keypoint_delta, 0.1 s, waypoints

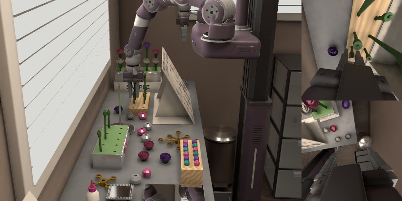R 191 469 2272, 0 100 0, 6 0 100, 94. L -83 659 1823, 1 100 -1, 100 -1 -5, 24. Base. Camera 741, 0 35 94, 100 0 0

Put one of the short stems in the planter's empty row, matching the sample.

R500500500499500500499500500 L500499501476501500523500498 B500500500
